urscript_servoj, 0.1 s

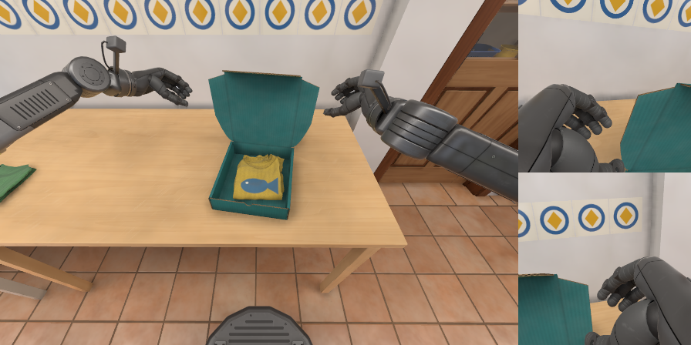R joints 75 59 -64 126 22 -65 111, 549 -180 317, 61 48 -62, 78 -47 40, 40, tips 15 20 125, 21 74 126, 4 74 126, -13 75 122, -27 76 110. L joints 93 52 -86 76 113 -34 28, 652 215 279, 12 -73 -67, -99 -4 -13, 39, tips 15 -20 124, 21 -74 125, 4 -74 125, -13 -74 122, -27 -76 109. Torso joints 285. Base. Head 0 46. Camera 96 0 573, 66 0 -75, 0 -100 0
servoj([1.3107, 1.0256, -1.1232, 2.1979, 0.3918, -1.1321, 1.9319]) # right
rq_move(149) # right
set_thumb([0.015, 0.020, 0.125]) # right
set_index([0.021, 0.074, 0.126]) # right
set_middle([0.004, 0.074, 0.126]) # right
set_ring([-0.013, 0.075, 0.122]) # right
set_little([-0.027, 0.076, 0.110]) # right
servoj([1.6208, 0.9049, -1.5027, 1.3263, 1.9745, -0.5986, 0.4927]) # left
rq_move(152) # left
set_thumb([0.015, -0.020, 0.124]) # left
set_index([0.021, -0.074, 0.125]) # left
set_middle([0.004, -0.074, 0.125]) # left
set_ring([-0.013, -0.074, 0.122]) # left
set_little([-0.027, -0.076, 0.109]) # left
set_torso([0.285])
set_base([0.000, 0.000, 0.0000])
set_head([0.0001, 0.7983])

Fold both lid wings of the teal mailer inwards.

servoj([1.3209, 1.0519, -1.1052, 2.1269, 0.5387, -1.0332, 1.8886]) # right
rq_move(151) # right
set_thumb([0.015, 0.019, 0.125]) # right
servoj([1.6250, 0.8612, -1.4871, 1.2525, 1.9988, -0.6344, 0.4952]) # left
set_ring([-0.013, -0.075, 0.122]) # left
set_little([-0.027, -0.077, 0.109]) # left
set_base([0.000, 0.000, 0.0001])
